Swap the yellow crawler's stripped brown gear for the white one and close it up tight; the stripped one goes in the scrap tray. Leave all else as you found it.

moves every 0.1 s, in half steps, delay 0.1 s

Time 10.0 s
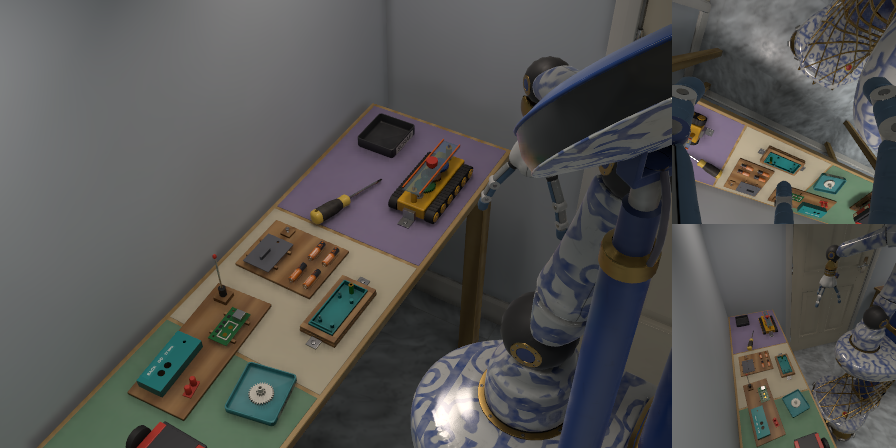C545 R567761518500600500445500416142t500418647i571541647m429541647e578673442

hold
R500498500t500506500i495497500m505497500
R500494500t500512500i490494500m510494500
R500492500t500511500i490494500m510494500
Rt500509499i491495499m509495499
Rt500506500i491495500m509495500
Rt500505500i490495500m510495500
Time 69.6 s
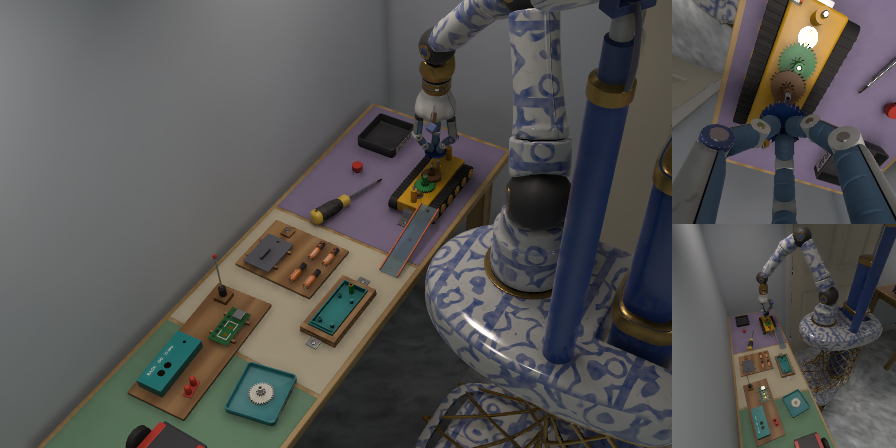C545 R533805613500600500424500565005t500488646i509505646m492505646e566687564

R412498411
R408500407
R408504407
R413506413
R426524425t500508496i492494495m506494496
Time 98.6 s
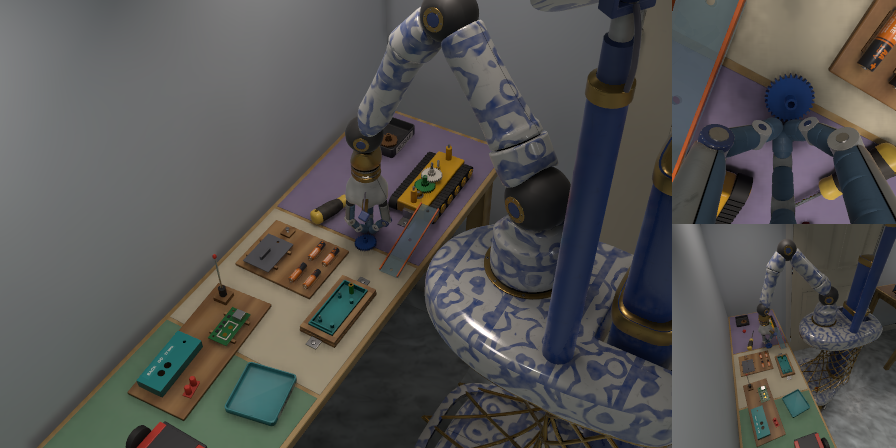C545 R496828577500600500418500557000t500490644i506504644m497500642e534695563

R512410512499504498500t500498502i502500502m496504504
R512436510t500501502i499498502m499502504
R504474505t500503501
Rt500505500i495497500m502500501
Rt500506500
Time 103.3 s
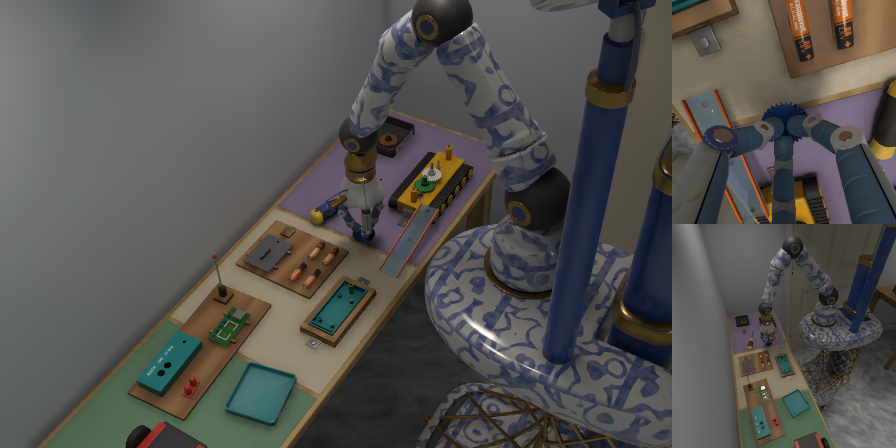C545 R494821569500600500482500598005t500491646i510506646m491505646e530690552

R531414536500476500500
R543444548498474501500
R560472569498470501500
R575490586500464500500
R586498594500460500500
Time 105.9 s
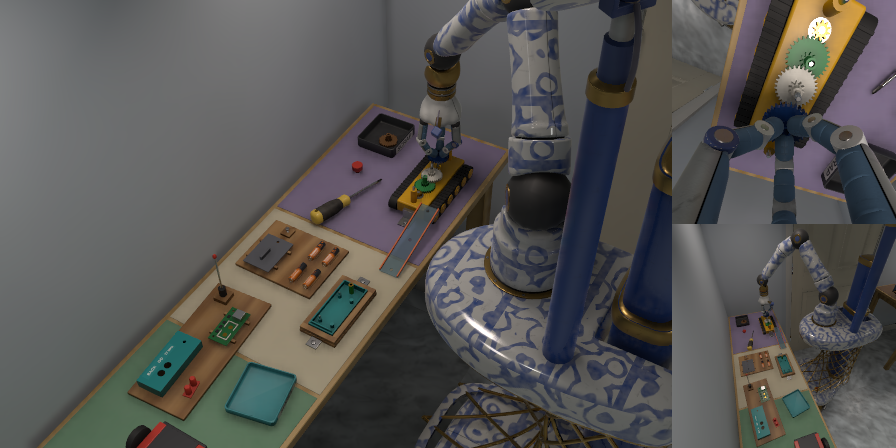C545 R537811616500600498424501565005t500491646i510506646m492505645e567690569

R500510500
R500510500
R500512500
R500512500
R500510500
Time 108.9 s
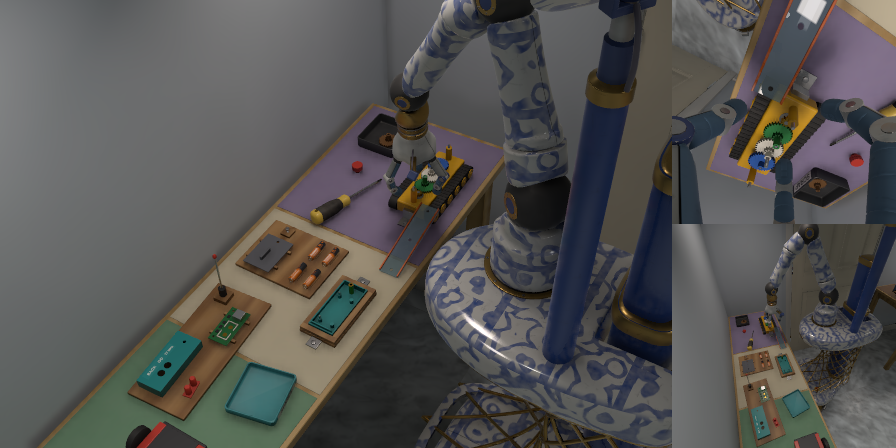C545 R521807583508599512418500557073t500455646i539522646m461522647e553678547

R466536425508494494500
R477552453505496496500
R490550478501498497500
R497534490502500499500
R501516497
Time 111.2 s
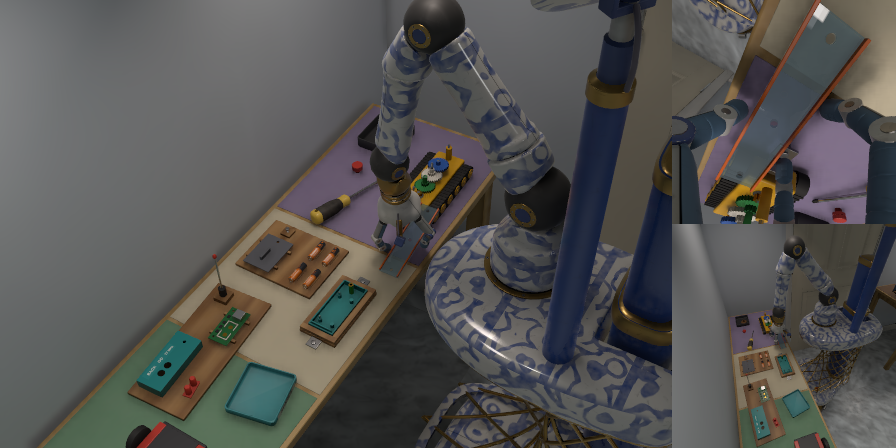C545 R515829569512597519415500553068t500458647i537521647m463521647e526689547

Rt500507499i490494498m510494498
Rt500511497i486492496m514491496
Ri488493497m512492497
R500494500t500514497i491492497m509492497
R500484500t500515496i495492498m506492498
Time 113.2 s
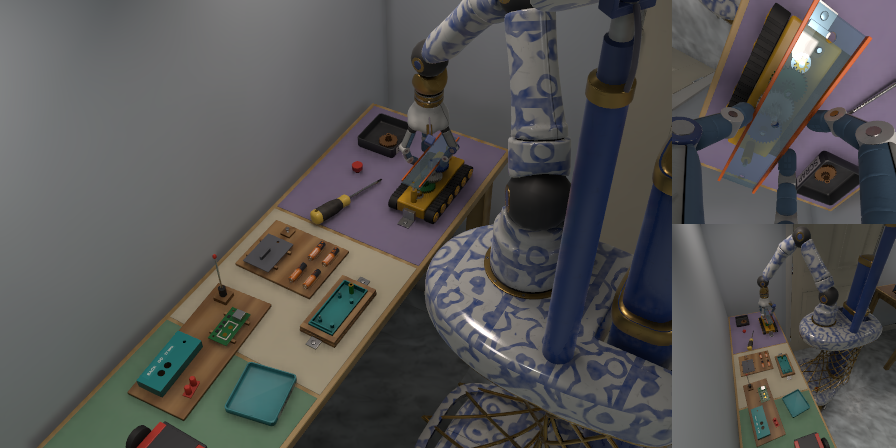C545 R530809610499600501416499554048t500462646i524517645m477517645e565687565

R500506504
hold
hold
hold
R500500500499500498500
R500502500496502495500
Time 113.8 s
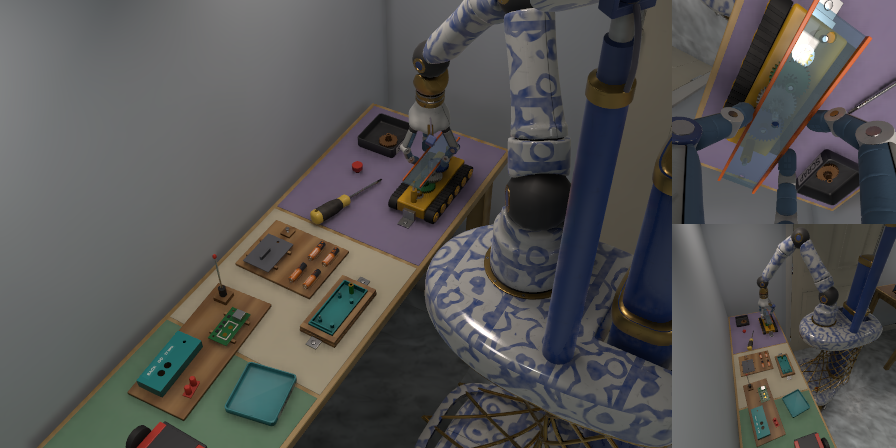C545 R530810611499600501416499554048t500462646i524517645m477517645e565688567

R501504502
R501506502i495492498m505491498
R500508500
R500510500
R500510500
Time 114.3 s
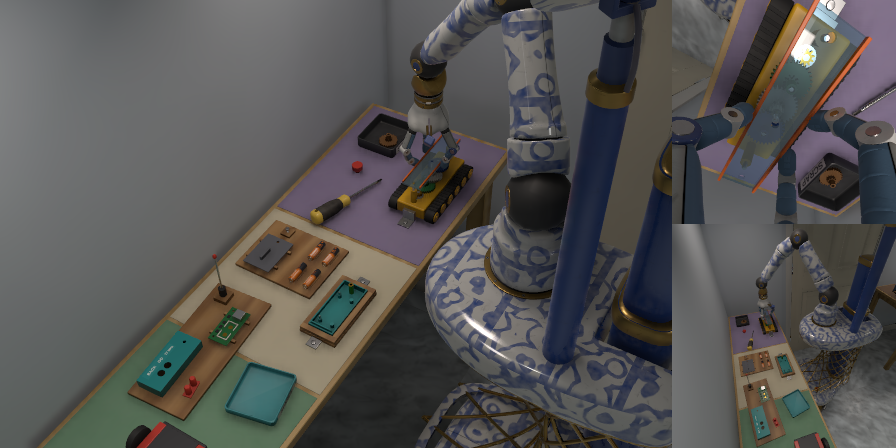C545 R530812611501600499416501555048t500462646i524517645m477517645e564690568

R500510500
R500510500t500512498i496492498m503492498
R500510500t500511498i497493498
R500510500i496495499m504494498
R499510498t500510498i498496499m502495499
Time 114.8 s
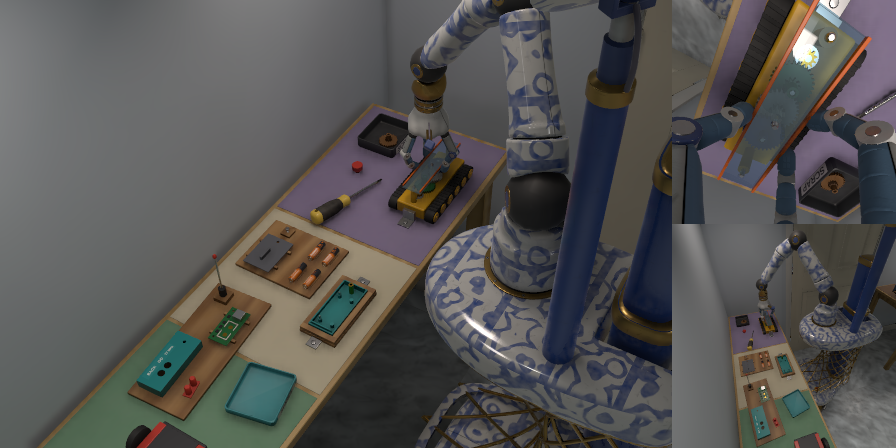C545 R530815611501600500416501555048t500462647i524517645m476517645e563691570

R500508500t500509498i499496499m501496499
Rt500507498i501496499m500497499
Ri501497500m499497500
Rt500508498i499495499m502495499
Rt500511497i494493497m506493497
Rt500506499i497496499m503496499
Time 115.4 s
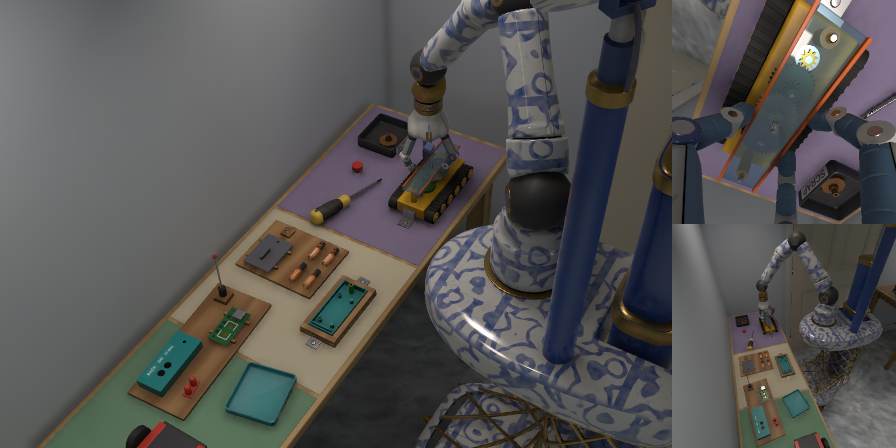C545 R530816611501600500416501555050t500462647i525518645m475518645e563692571

Rt500499500i501500500m499500500
R500500500499498498500i502501500m498501500
Rt500498500i502501500m498501500
R500500500500498500500t500498500i503501500m497501500
R500498500t500497500i503501501
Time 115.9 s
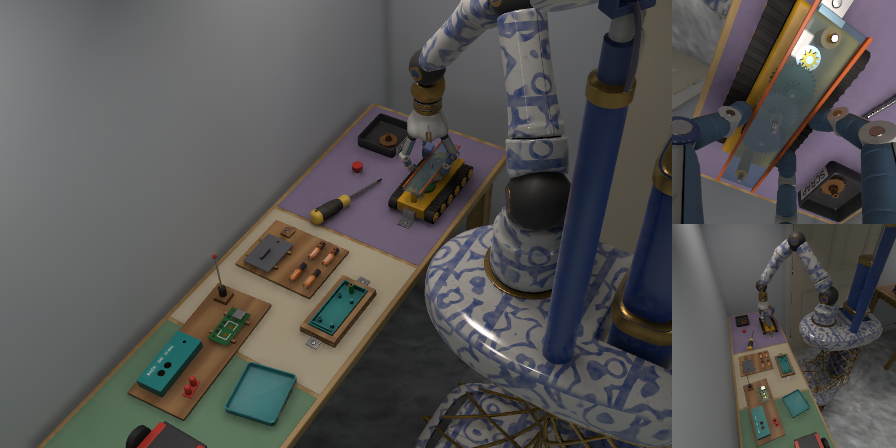C545 R530816611502600499416502554053t500460647i526519645m474519645e563692571

R500492500t500494500i510504501m490504501
R500484500500502500500t500496500i510503501m490503501
R498472501500500500500t500499500i508502501
R496458502500496500500m495501501
R481458507500488500500i502500501
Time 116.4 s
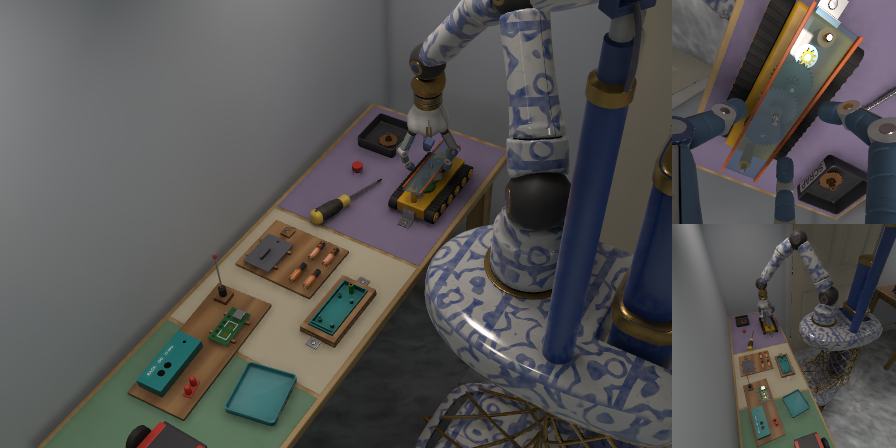C545 R530812611502600499416502554070t500455647i536522646m464522646e563690569

R460470517500478500500
R433486531498460501500i501500500
R414496542499440503500
R399500549499424503500
R391502551501412502500
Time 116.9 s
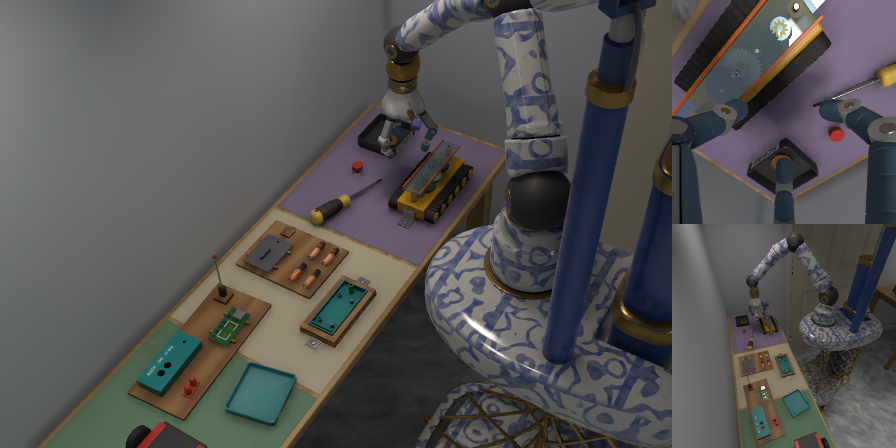C545 R515806618501600499402502521072t500456647i538522647m462522647e560693572

R397512548502414504500
R411528541502424504500
R434546530502440504500
R460558517501454502500e478562533
R480554510501468502500
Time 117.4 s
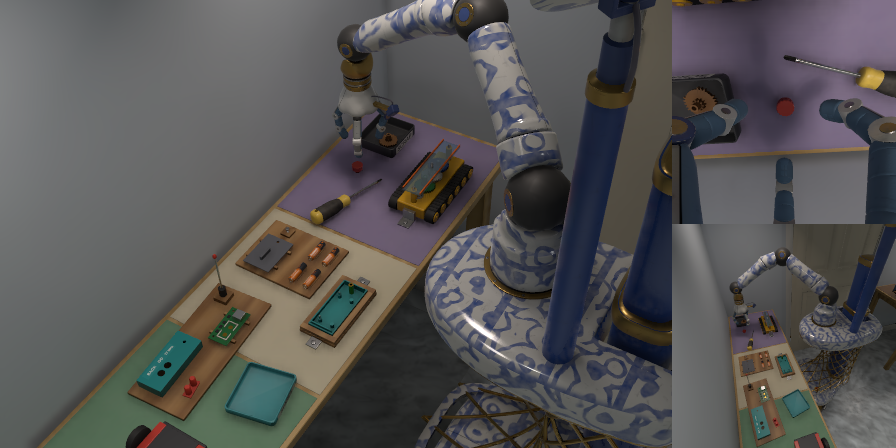C545 R493813629501600499410500457072t500456647i538522647m462522647e550711584

R494540505503482501500
R498522501503492501500
R499510498
hold
hold
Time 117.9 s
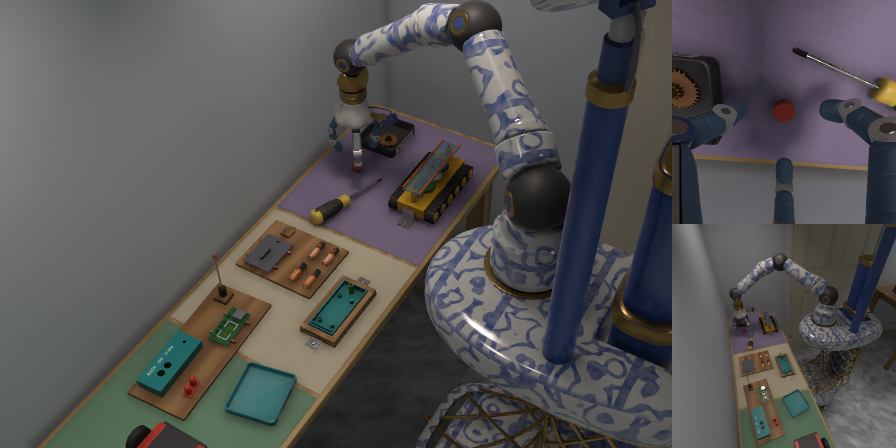C545 R491821630500600500416500446072t500456647i538522647m462522647e548718588

hold
R500508500t500506500i495497500m505497500
R498520501t500511500i490494500m510494500
R498534501t500512500i490494500m511493500
R500542500t500512500i490494500m511494500
R500538500t500504499i496497499m505497499
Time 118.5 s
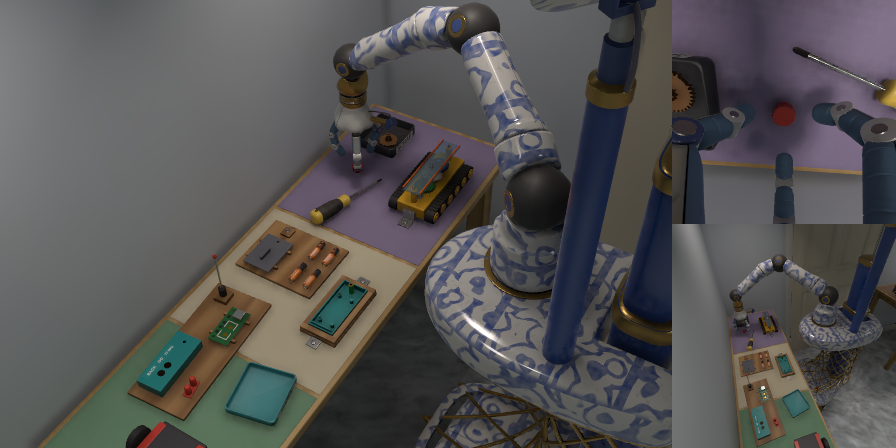C545 R491824630501600500416500446054t500465647i530518647m470518647e547720589

R500526500t500502500i499499500
R500514500t500502499i498499499m502498499
Rt500506499i493496498m507496498
Rt500502500i499499500m501499500
Rt500501500i498499500m502499500
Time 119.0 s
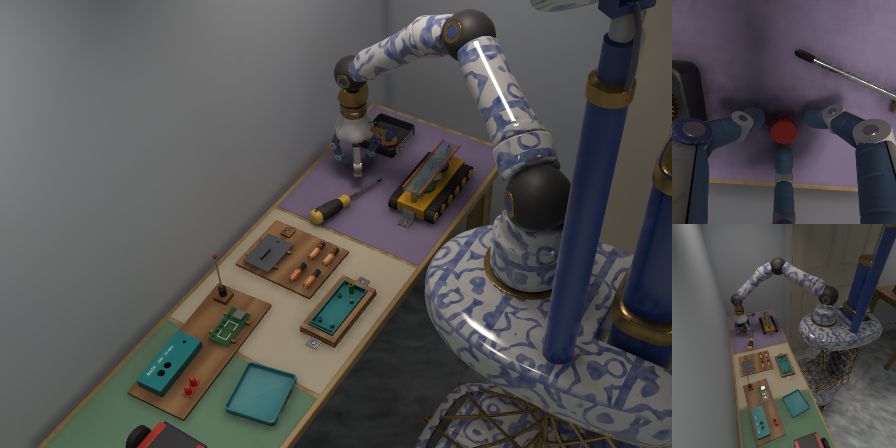C545 R491831630500600500416500446038t500473646i524514646m477513646e546724590

Rt500501501i500500501m500500501
Rt500504501i497499501m503499501
Rm503498501
Rt500505500i496498500m504498500
Rt500506500i496497500m504497500
Rt500506500i496497500m505497500
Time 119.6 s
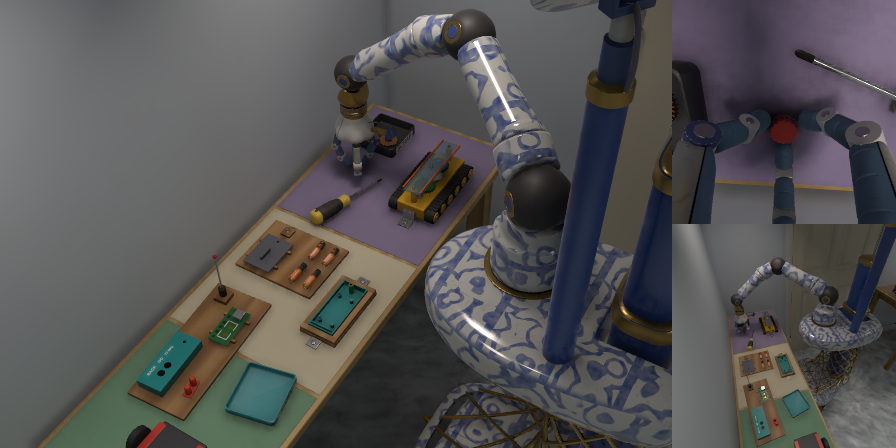C545 R491831630500600500416500446029t500478647i520512647m481511647e546724590

R500500500t500505500i496497500
Rt500502499i498499499m502499499
Rt500506497i492496496m507496496
Rt500510495i487493493m512493493
R500498500t500511494i486492492m514492492
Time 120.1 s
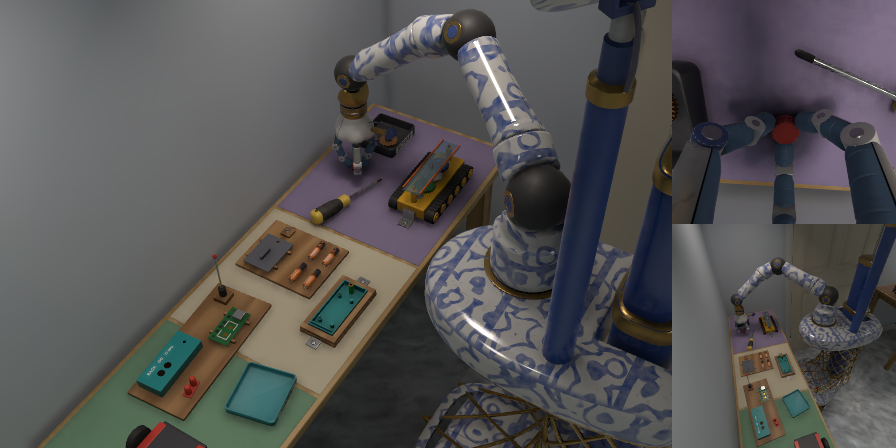C545 R491831630500600500416500446021t500483647i517510646m484509647e546724590

R500490500i487492493
R500476500t500510495
R502452499500492500500
R504432498500482500500
R513412494500466500500
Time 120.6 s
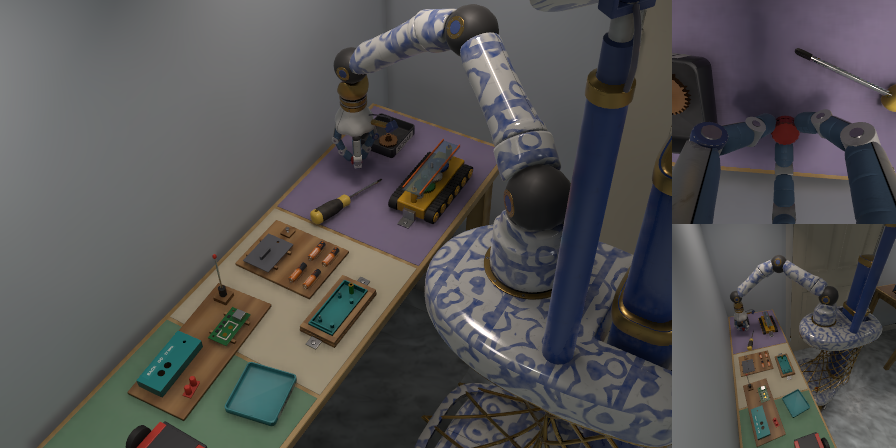C545 R491824630500600500418500443020t500483646i517510646m485509646e547721589

R523406489500454500500
R542422482498446501500e560450482
R559452471498444501500e570456484
R582478462500436500500e582458480
R601490451500426500500
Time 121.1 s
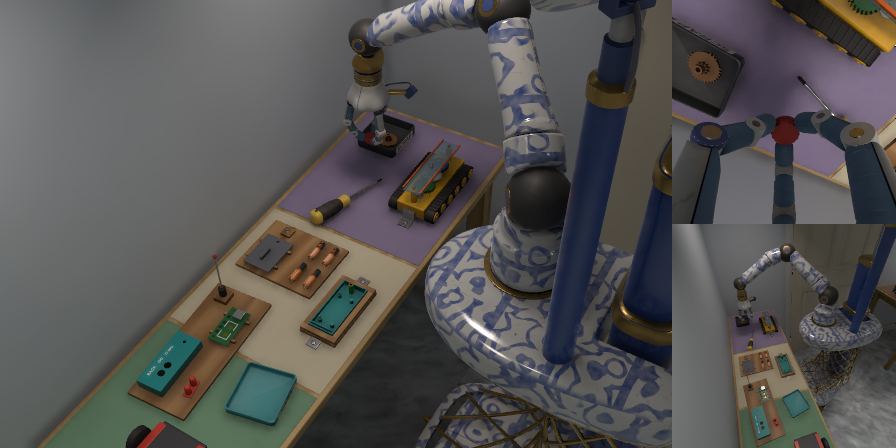C545 R501806625500600501450500414020t500483646i517510646m485509646e559707584

R612498446498422501500
R610500447497428499500
R597502453499442498500
R577504462499460498500
R549510476498476501500
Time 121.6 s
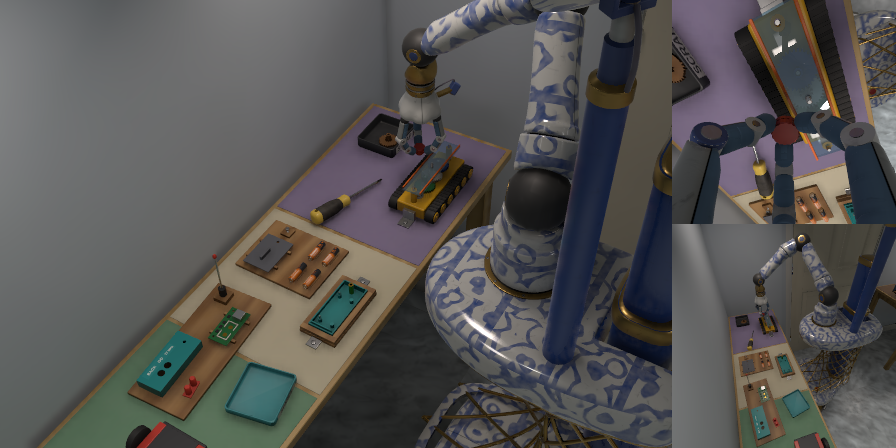C545 R528806612500600501507501400020t500483646i517510646m485509646e581697575

R525514488498488501500
R509512496
R502504499499500498500
R500500500
hold
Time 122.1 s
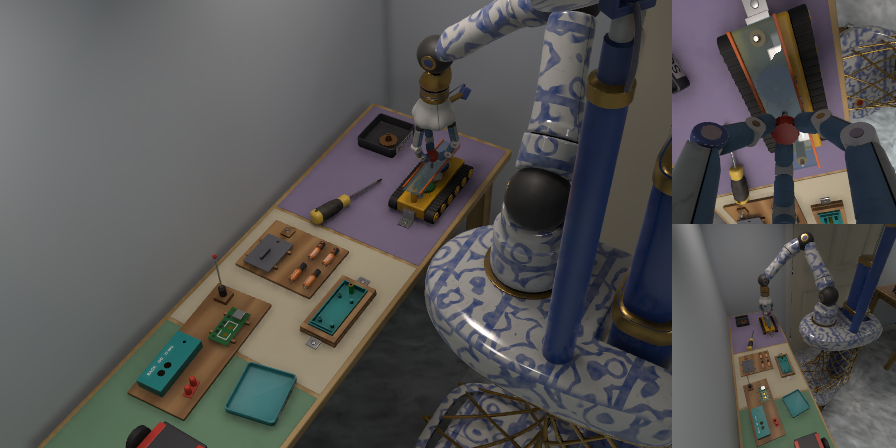C545 R532808609500600500515500401020t500483646i517510646m485509646e586696573

hold
R499502498
hold
R497504499
R498506501
R500508500
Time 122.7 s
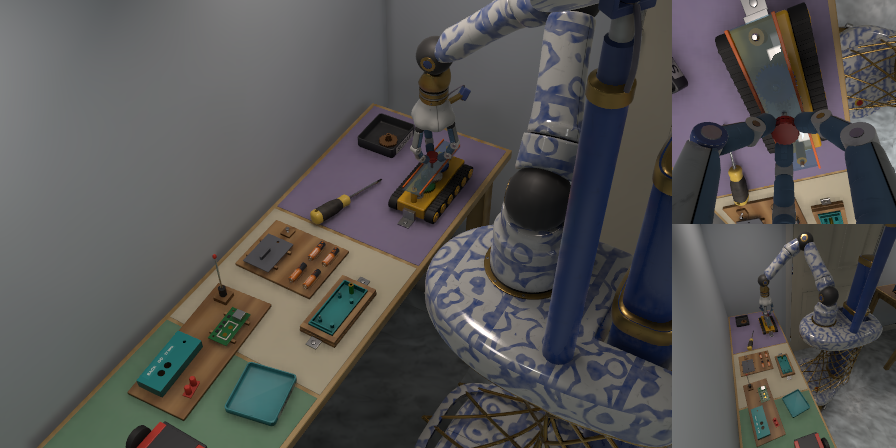C545 R532809609500600500515500401020t500483646i517510646m485509646e586696573

R500508500
R500508500
R500508500
R500508500
R500508500
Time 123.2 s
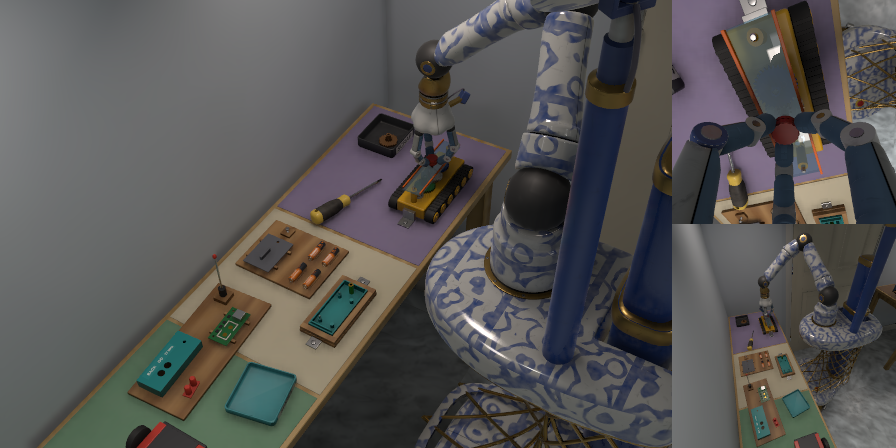C545 R532811609500600500515500401020t500483646i517510646m485509646e585697574

hold
hold
R500500500
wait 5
R500500500500508500500
R500500500500526500500
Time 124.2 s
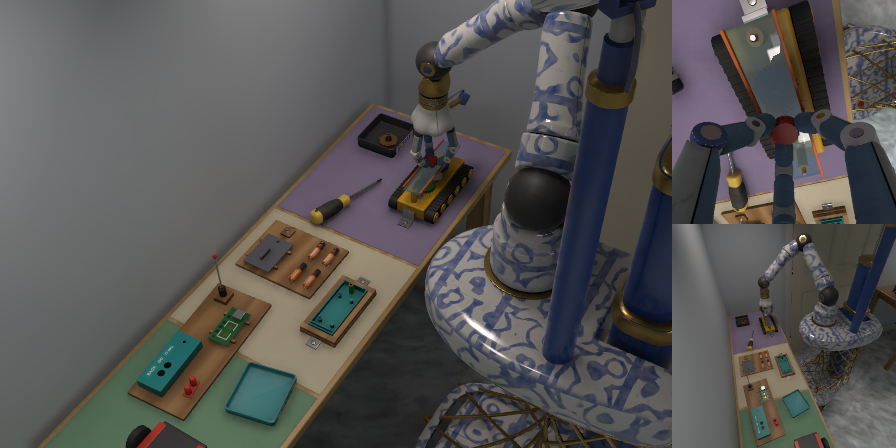C545 R532811609500600500515500401020t500483646i517510646m485509646e585698575

R501502497500546500500
R502502499500566500500
R500502500500586500500
R500502500499602498500
R499500498499610498500
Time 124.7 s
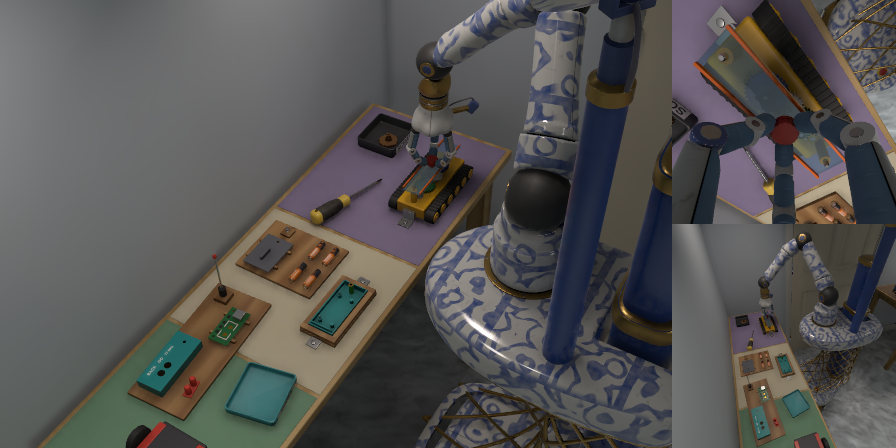C545 R532812609500600501469500405020t500483646i517509646m485509646e581695572

R499500498500614500500
R501502497500616500500
R501502497500614500500
R499502498499616498500
R499502498497614499500
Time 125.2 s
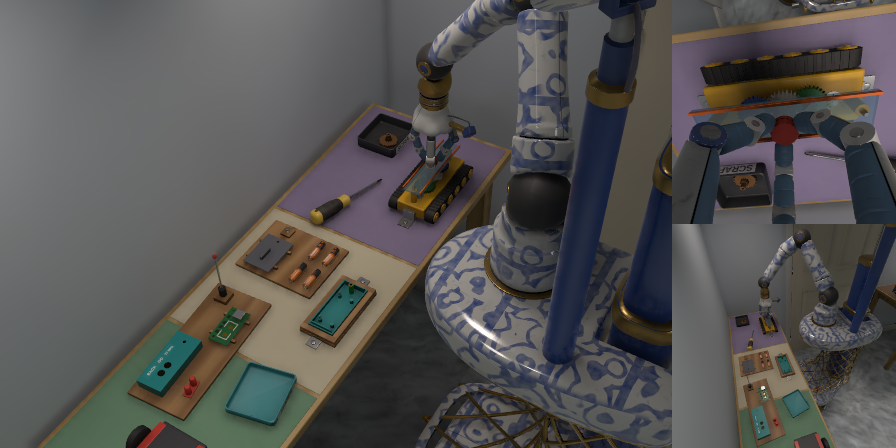C545 R532811609500600501403500476020t500483646i517509646m485509646e571690568

R499502498500614500500
R499500498500614500500
R499502498500616500500
R500502500500616500500
R500500500499614498500
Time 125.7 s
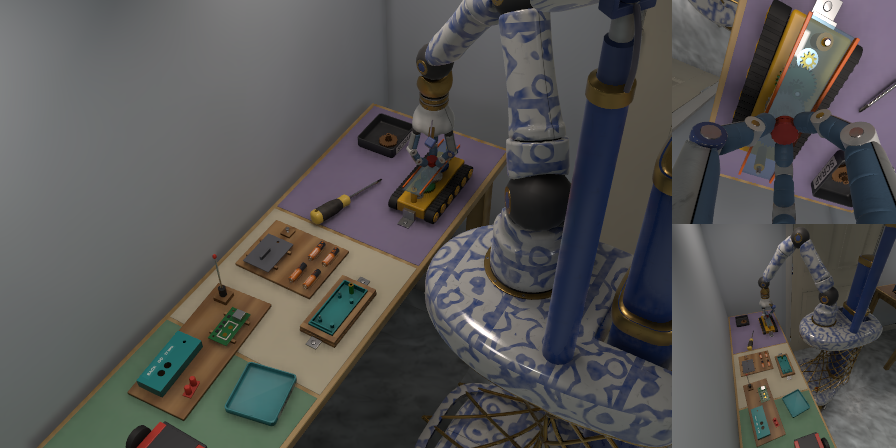C545 R532811609500600500429500571020t500483646i517509646m485509646e561687565

R498502501499614498500
R500502500500616500500
R500502500502616499500
R500502500499614498500
R500502500499614498500m512492494
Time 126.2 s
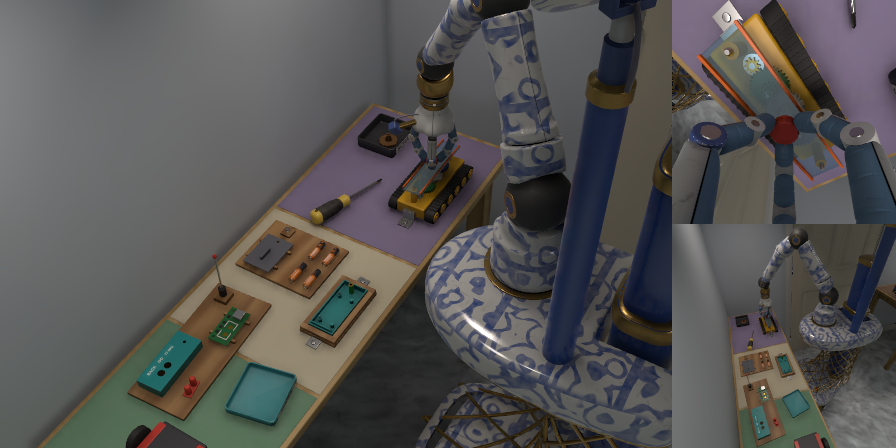C545 R532811609500600500524500597020t500483646i517509646m485509646e553686561

R501502502502614499500
R501502502502616499500
R501502502499616498500
R501502502499614498500
R501502502501614497500
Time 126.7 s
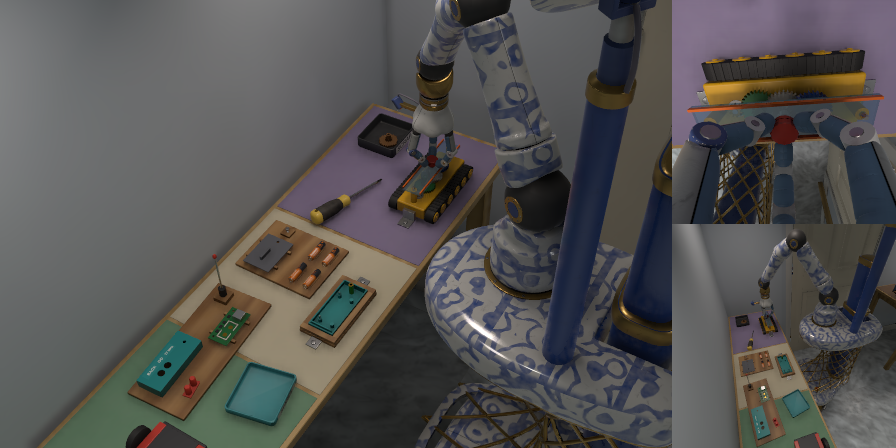C545 R532811609500600500596500529020t500482646i517509646m485508646e544687558

R503502501502614499500
R503502501502598499500
R503502501499554498500
R503502501499518498500
hold
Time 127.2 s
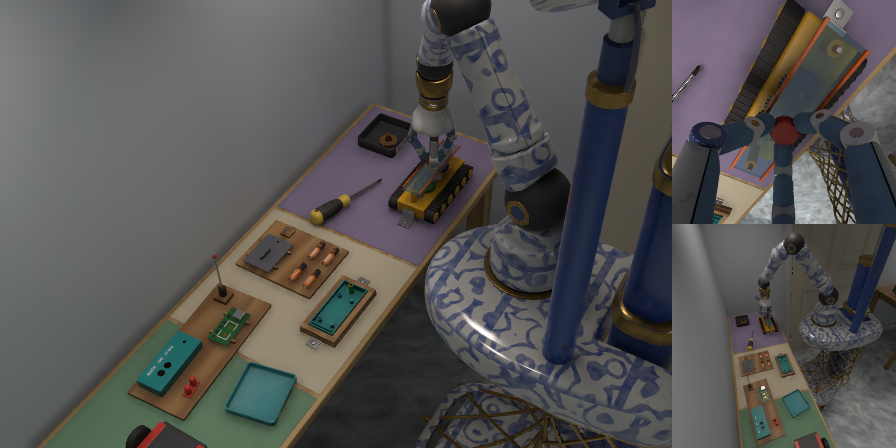C545 R532811609500600500585500447020t500482646i516509646m484508646e537688555

hold
R500500500500500500500
hold
hold
hold
R500500500500500500500
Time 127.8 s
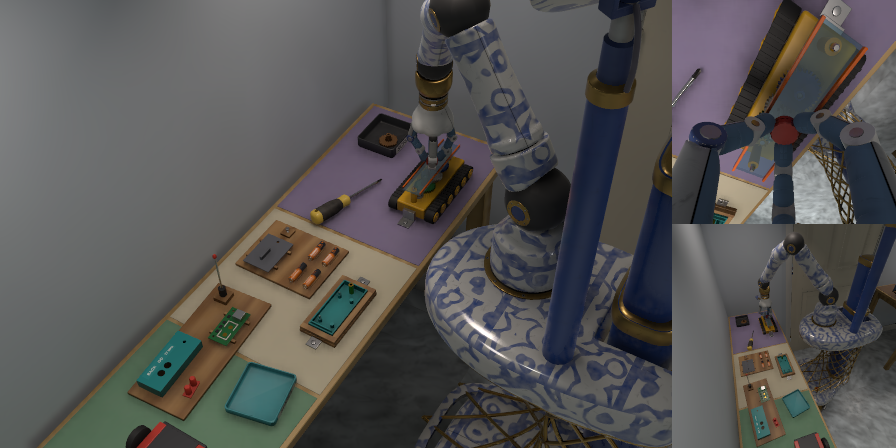C545 R532811609500600500584500445020t500482646i516509646m484508646e537688555

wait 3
R503500501500494500500t500509497i490495496m511494495
R503502501500484500500t500503499i496498499m504498499
R503502501500466500500t500499500i501500500m500501500
R503502501500446500500i501500500m499501500
R502502499500418500500t500498500i502501500
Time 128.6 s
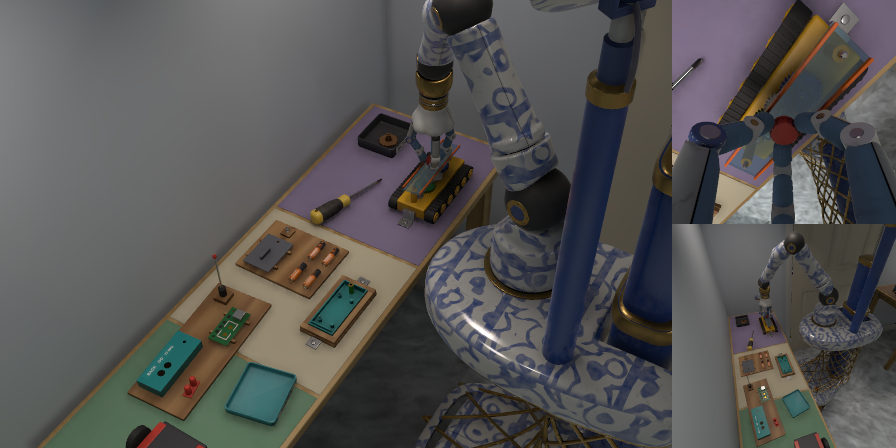C545 R532811609500600500592500460023t500481647i517510646m483508647e538688556

R502500499500394500500i503501500m499502500
R500498500500384500500t500498499m499502499
R500498500498382501500i501500500
R499498498498380501500
R499498498499380503500t500499500m499501500
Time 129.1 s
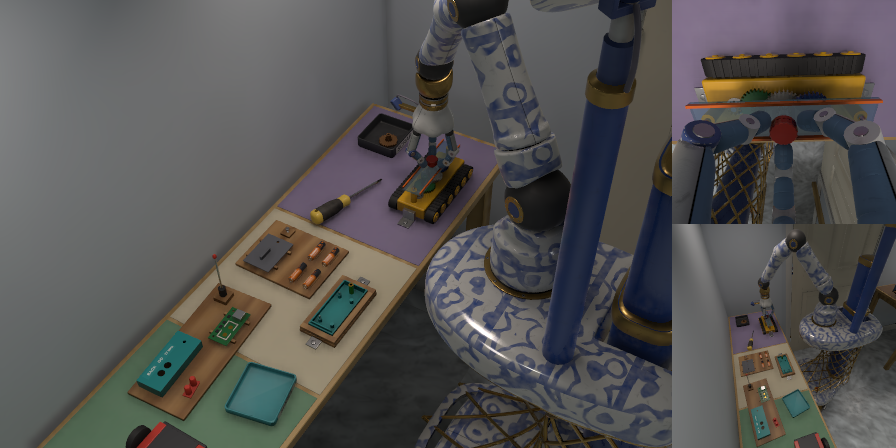C545 R532811609500600500585500552028t500478646i519511646m481510646e544687558

R500498500501380502500i501501501m499501501
R500500500501380502500
R500500500500380500500i501501500
R500500500498382501500t500499501e536502516
R500500500498382501500
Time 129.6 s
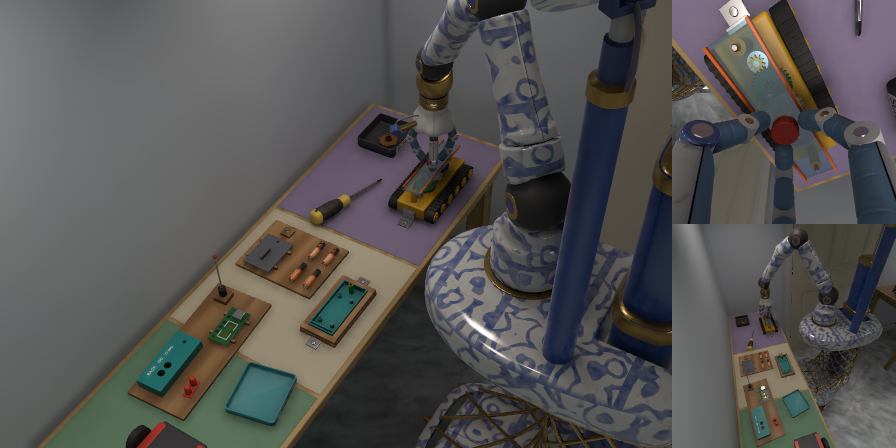C545 R532811609500600500494500600030t500477646i520511647m480512647e552686561

R500500500500382500500
R500500500501380502500
R500500500499382503500
R500498500498380501500
R498498501500380500500
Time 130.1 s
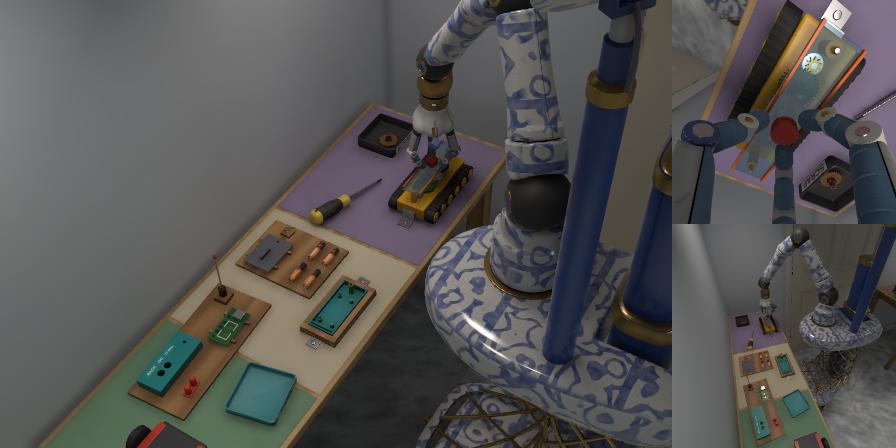C545 R532811609500600500410500543031t500476647i520512646m480512647e561687564

R500500500501382502500
R500500500501382502500e541512516
R500500500500382500500
R500500500500382500500
R500500500500380500500
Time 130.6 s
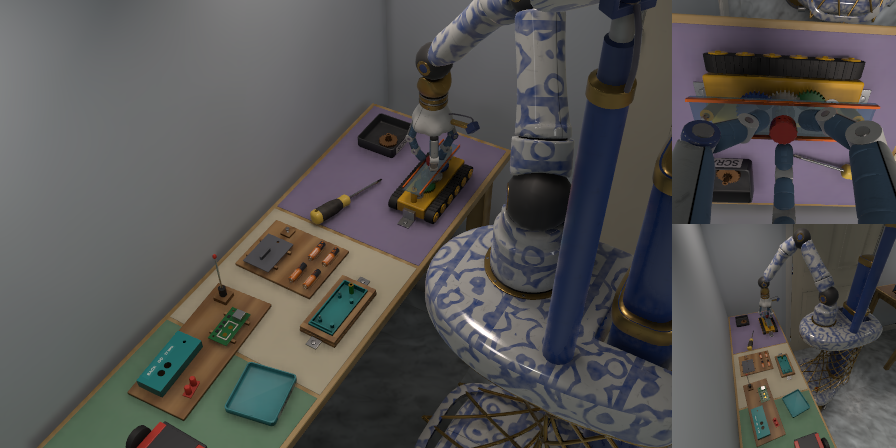C545 R532811609500600500419500441031t500476647i520512646m480512647e570690568

R500502500501382502500
R500502500501382502500
R500500500500390500500
R500500500500430500500
R500500500500472500500
